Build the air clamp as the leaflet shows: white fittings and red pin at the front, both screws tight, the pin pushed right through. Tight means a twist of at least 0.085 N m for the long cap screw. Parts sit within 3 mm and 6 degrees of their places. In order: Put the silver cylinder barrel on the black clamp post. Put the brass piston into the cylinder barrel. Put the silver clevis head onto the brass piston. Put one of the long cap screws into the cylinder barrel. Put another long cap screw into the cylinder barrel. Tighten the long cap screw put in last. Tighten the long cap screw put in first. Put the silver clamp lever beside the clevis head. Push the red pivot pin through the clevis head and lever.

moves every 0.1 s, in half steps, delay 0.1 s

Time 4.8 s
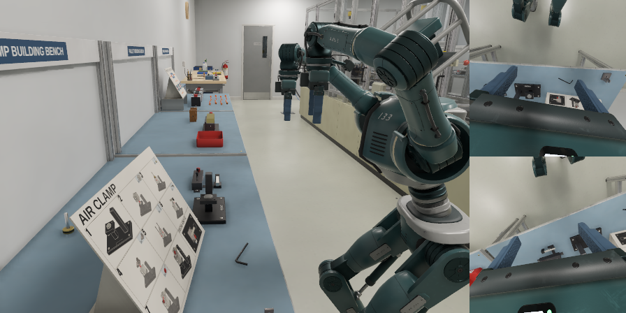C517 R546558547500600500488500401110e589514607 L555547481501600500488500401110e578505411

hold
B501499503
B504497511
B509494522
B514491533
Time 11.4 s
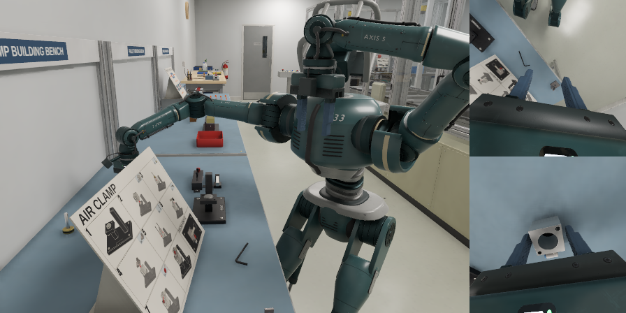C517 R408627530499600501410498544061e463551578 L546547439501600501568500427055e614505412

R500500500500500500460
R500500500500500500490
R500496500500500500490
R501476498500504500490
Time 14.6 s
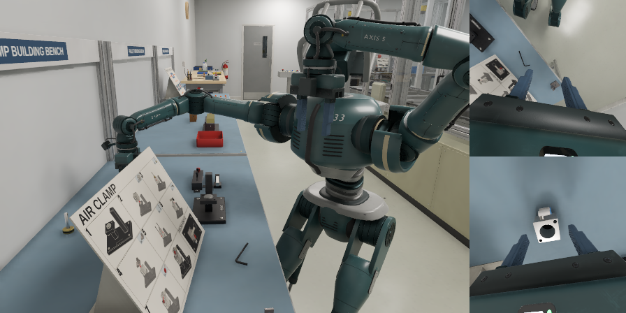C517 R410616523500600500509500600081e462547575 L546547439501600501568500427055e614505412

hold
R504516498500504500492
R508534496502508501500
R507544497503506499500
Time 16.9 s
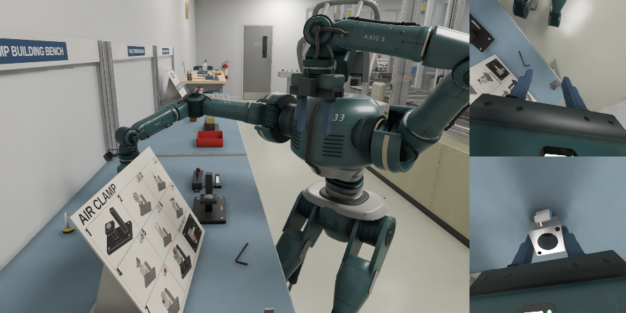C517 R411623522500600501503499600050e462550574 L545547439501600501568500427055e614505411

R548444486498414499500
R564460483500404500500e511486527
R571472480500402500500
R575480478500402500500
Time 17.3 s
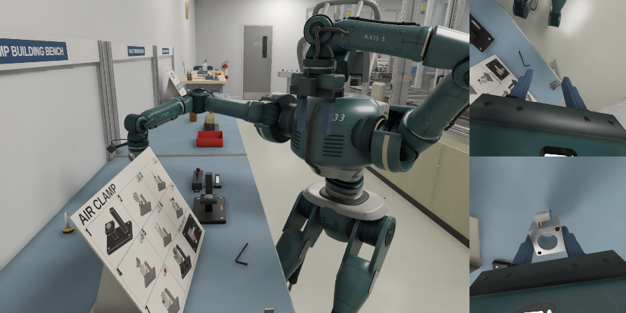C517 R422613519499600500443499582050e464547580 L546547439501600501568500427055e614505411

R575482478501402498500
R577482479501402498500
R577480479499402497500e504494508
R577480479498402499500e504492505
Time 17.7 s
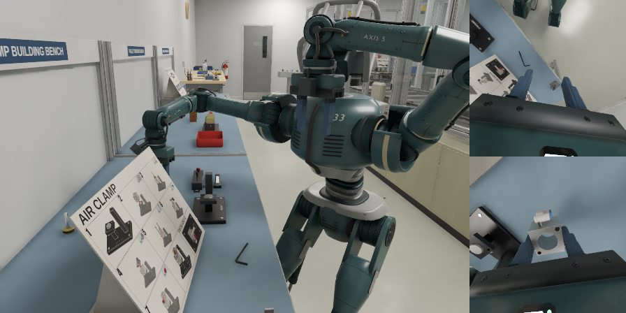C517 R438609515500600500403500524050e466547584 L546547439501600501568500427055e614505411

R575482478500402500500e502492501
R577484479500402500500e501490496
R576484477500402500500e498488489
R578484478500402500500
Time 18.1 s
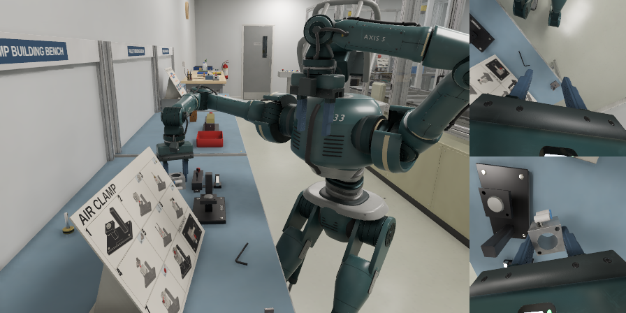C517 R454606510500600500411500454050e466545584 L546547439501600501568500427055e614505411

R577488479501402498500
R577492479501402498500
R575498478500404500500
R563512482500414500500
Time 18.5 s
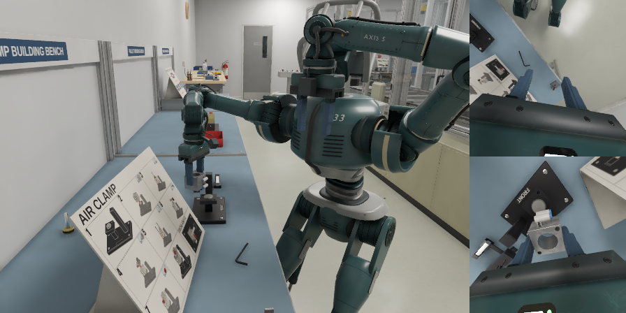C517 R470603505500600500464500407050e465544581 L546547439501600501568500427055e614505412

R548524486500428500500e492496476
R526520494501458498500
R508506498
hold
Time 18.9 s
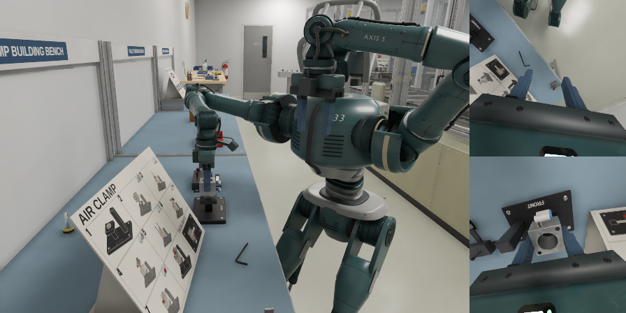C517 R479607503500600501505501400050e463543576 L546547439501600501568500427055e614505412

hold
R502504501497500501500
R502510501
R502514501
R500514500
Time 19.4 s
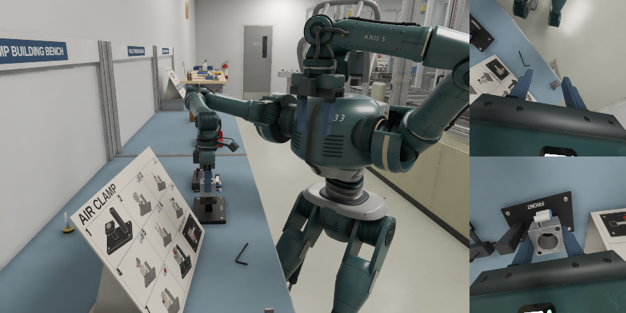C517 R479608503500600499506499400050e463544576 L546547439501600501568500427055e614505412

R500512500
R500510500
R500506500
hold
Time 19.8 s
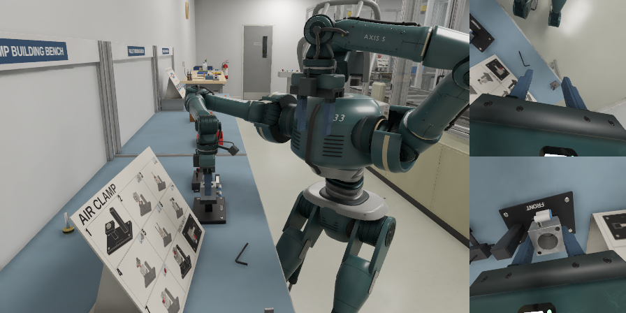C517 R479611503500600499505499400050e463545576 L546547439501600501568500427055e614505412

R500502500
hold
R500504500499500502520
hold
hold
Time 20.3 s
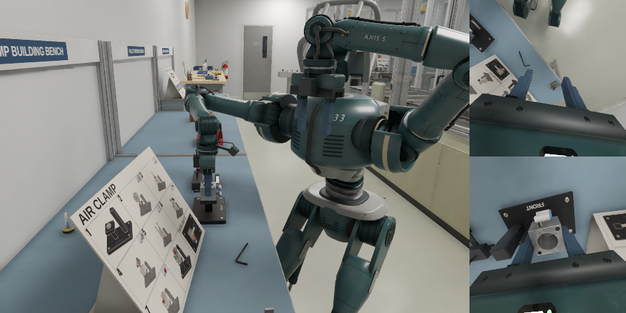C517 R479611503500600499505499400055e463545576 L546547439501600501568500427055e614505412

R500500500
hold
hold
R500494500
R500470500
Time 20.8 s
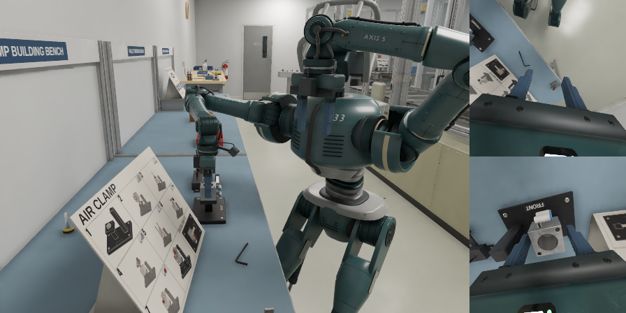C517 R479611503500600499505499400070e463545576 L546547439501600501568500427055e614505412

R496446499499506497500
R470438494500536490500
R442448490497570479500e507490514
R419472484494588474500
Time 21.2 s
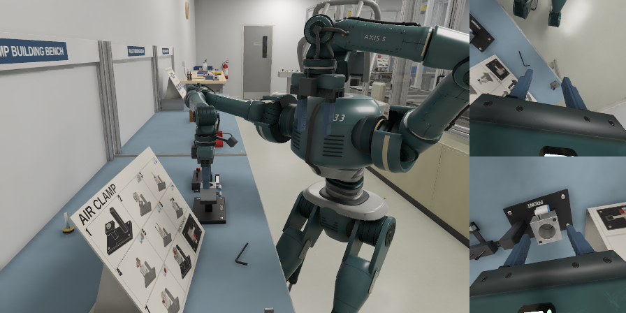C517 R477602502502600499495499400070e464543577 L546547439500600501568500427055e614505412

R404492481491592474500
R396506478487592477500
R393508476482592480500
R391508475478590485500e502510508
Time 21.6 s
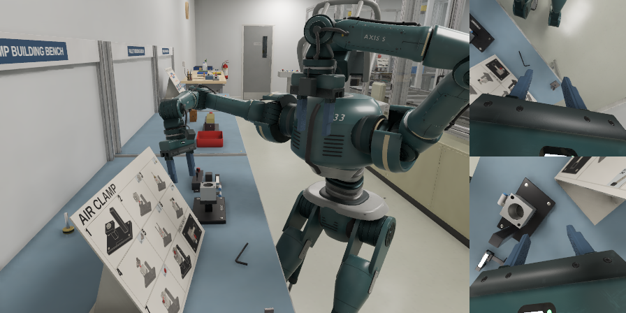C517 R457599499516598486434500425070e465545580 L546547439501600501568500427055e614505411

R389508475476590489500
R385506473476592493500
R385508473473592497500
R384506468473592501500
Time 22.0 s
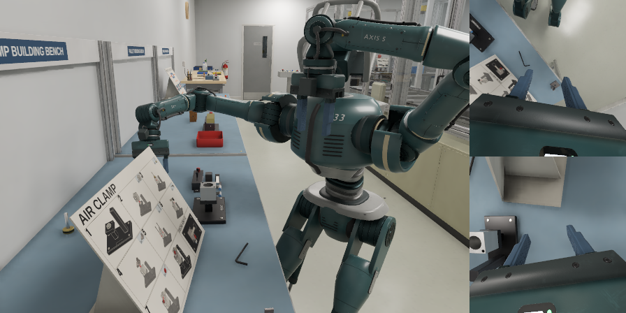C517 R434601494507592461402500482070e465547582 L546547439500600501568500427055e614505411

R383506462474592506500e491498477
R389506457476592510500e488484461
R393504454478590514500e485482444
R397504457480586518500e479504428
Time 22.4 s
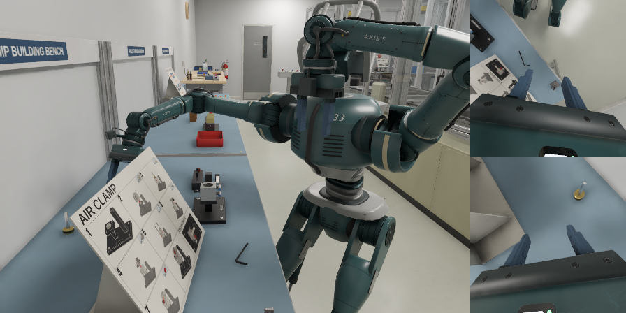C517 R409603487474583451412500548070e463547577 L546547439501600501568500427055e614505411

R400504459484582520500e478524415
R399506456488566518500e482524398
R398508451491544513500e489520384
R414520456497522508500
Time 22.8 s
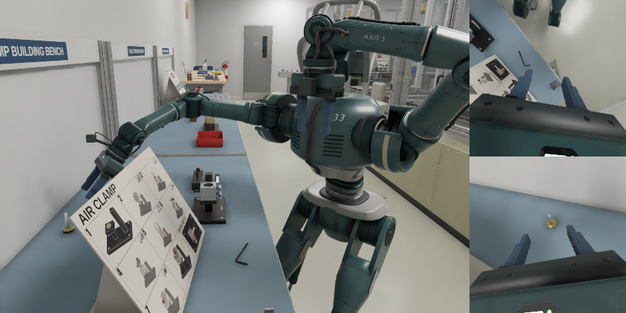C517 R387604479440573468452500588070e459549560 L546547439501600501568500427055e614505412

R440536467
R467534480501500503500
hold
hold
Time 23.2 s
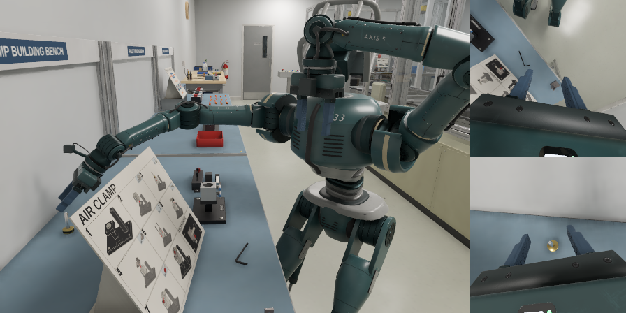C517 R373610473435571473462500592070e459555542 L546547439501600501568500427055e614505411

hold
hold
hold
R508502503500500500465
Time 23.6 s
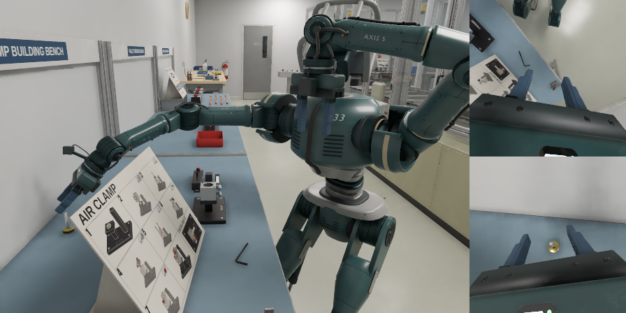C517 R373610472435571473461500592070e459555542 L546547439501600501568500427055e614505411

R513506506
R508512506
R503518502
R500528500
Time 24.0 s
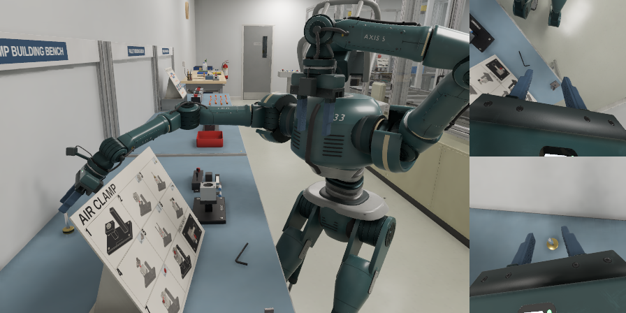C517 R375611473435571473461500592047e459555544 L546547439501600501568500427055e614505411

R501532498
R500528500
R500520500
hold
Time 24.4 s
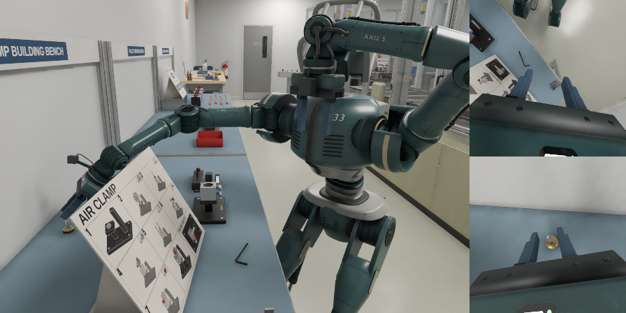C517 R375617473435571473461500592035e459558543 L546547439501600501568500427055e614505411

R500502500
R500500500
hold
R500500500500500500465
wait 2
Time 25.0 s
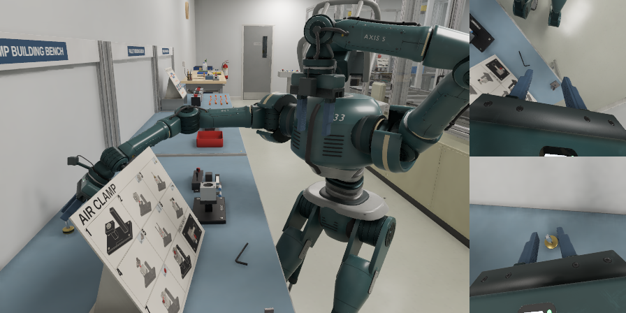C517 R375618473435571473461500592034e459559543 L546547439501600501568500427055e614505411

R500500500
hold
hold
R500496500
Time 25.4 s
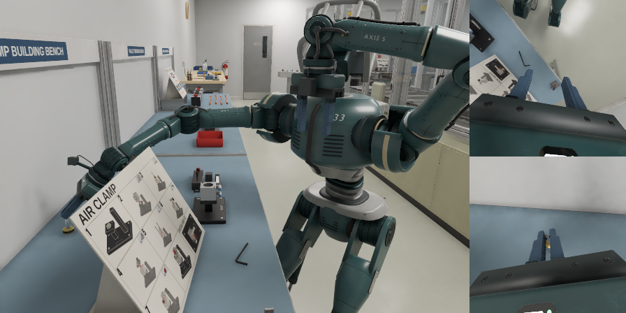C517 R375618473435571473461500592009e459559543 L546547439501600501568500427055e614505411

R502474501
R507448507
R526434530
R546436553500502500500
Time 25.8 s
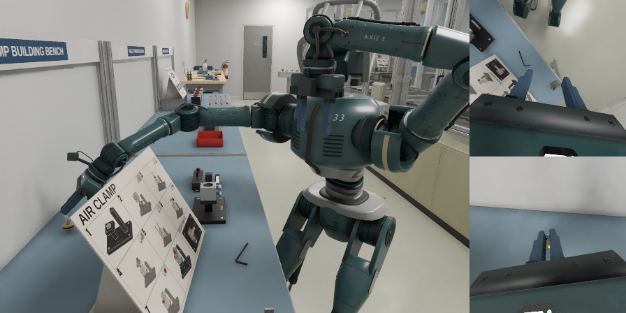C517 R376613474435571473461500592009e458556545 L546547439501600501568500427055e614505411

R562450576500510500500e507458604
R574466584500518500500
R587474575500522500500
R598474559500524500500
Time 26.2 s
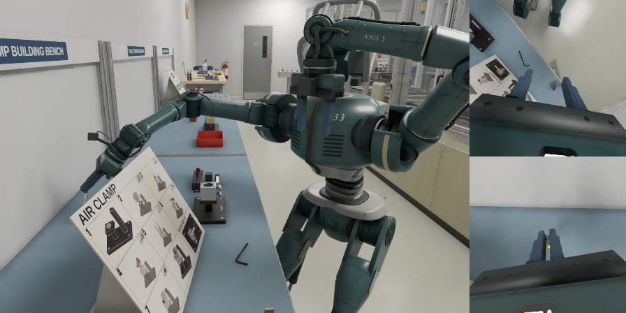C517 R388602488433570477467500594009e460548565 L546547439501600501568500427055e614505411

R607474538500524500500
R612476523501524498500
R615474515501524498500e504482505
R615474512501524498500e500480493
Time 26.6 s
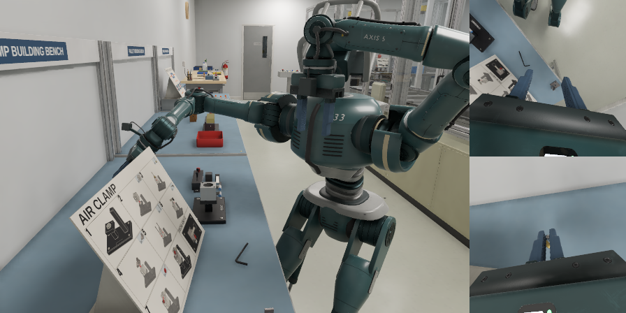C517 R410596496430570488483500599009e463547576 L546547439501600501568500427055e614505411

R616474513500522500500e499478480
R616476513500524500500
R616476513501524498500
R618476512501524498500e494470445
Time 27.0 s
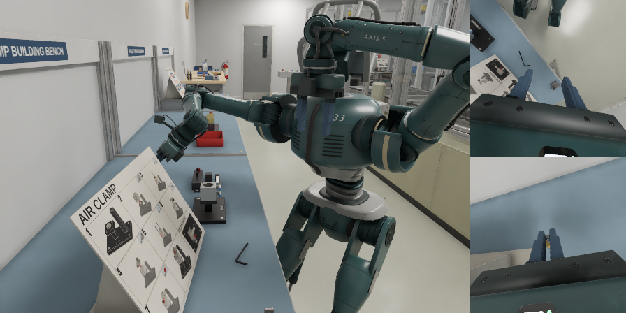C517 R434591499429570499500501600009e463543573 L546547439501600501568500427055e614505412

R618478512500522500500e503442435
R618482512500522500500e515414424
R614488514501522498500e530404416
R605496513501522498500e539408413
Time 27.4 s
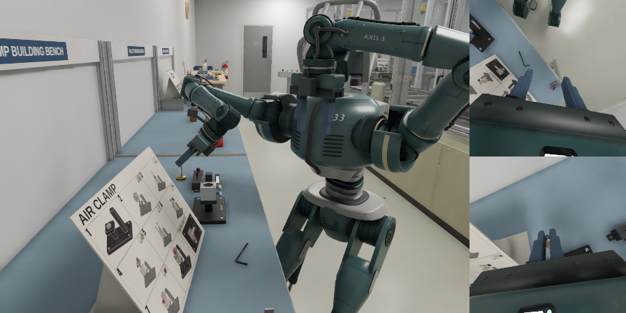C517 R459586501430570510515501599009e463531560 L546547439501600501568500427055e614505412

R581514512501518498500e538432422
R553526507501514498500e529460435
R527522503e517482461
R509508501500504500500
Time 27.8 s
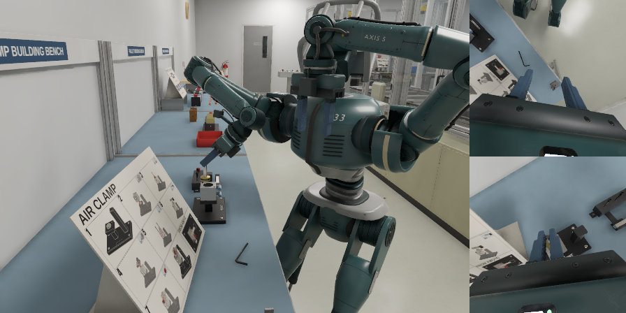C517 R476588503432570519528501596009e470517545 L546547439501600501568500427055e614505411

hold
hold
R501506498501500498500
R501514498
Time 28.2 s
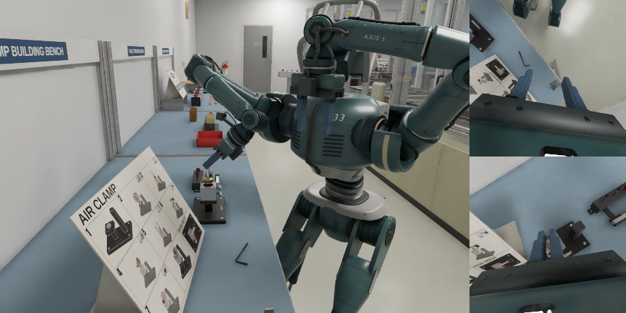C517 R477589503432570521530501596009e471516543 L546547439501600501568500427055e614505411

R500516500501500498500
R500516500
R500516500
R500514500
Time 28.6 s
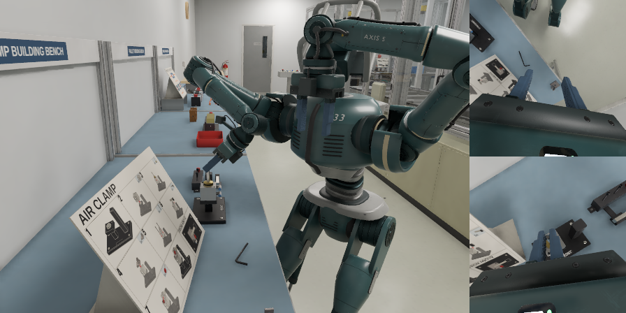C517 R477592503433571521530500595009e470518541 L546547439501600501568500427055e614505411

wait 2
R500500500
hold
R500502500
R500514500
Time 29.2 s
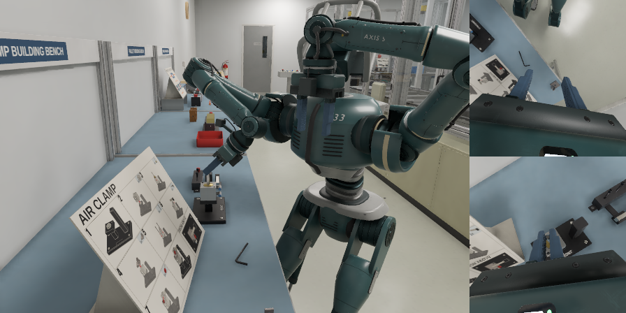C517 R477594503433571521530500596009e469519540 L546547439501600501568500427055e614505411

R500528500
R500536500
R503534499
R503524499
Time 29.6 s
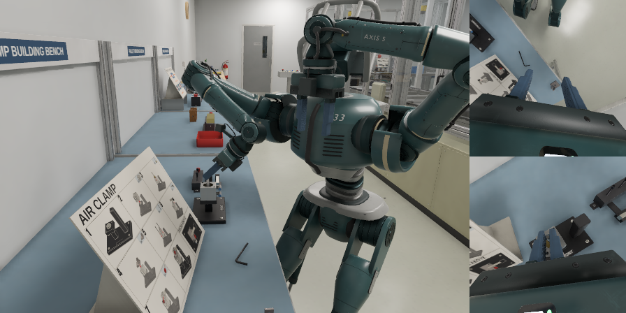C517 R477599503433571521530499595009e468522538 L546547439501600501568500427055e614505411

R500514500
hold
hold
R500514500499498494526
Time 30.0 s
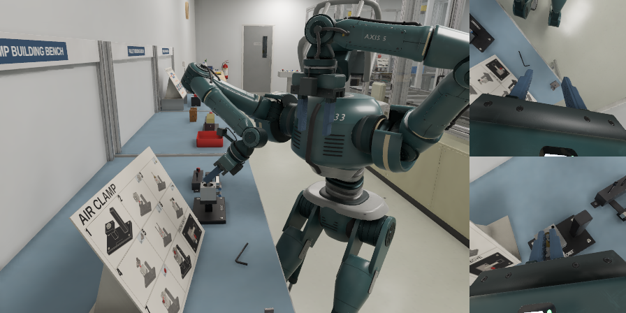C517 R478601503432570521530500595009e468523535 L546547439500600501568500427055e614505411

hold
R497508501498500499500
hold
hold
